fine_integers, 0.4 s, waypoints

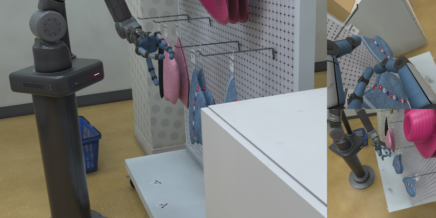R 475 65 895, 84 -42 -34, -30 16 -94, 150, tips 0 -57 147, -8 0 132, 0 114 129, -34 0 147. Camera 1366 -1437 1298, -49 81 -32, 87 49 -7
47503,6472,89507,-11354,18529,-12958,15010,0,-5695,14682,-763,26,13213,0,11353,12907,-3360,-8,14710

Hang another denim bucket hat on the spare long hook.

43068,13185,88856,-11549,18317,-12777,15010,0,-5722,14670,-775,35,13213,-1,11462,12791,-3447,-8,14773
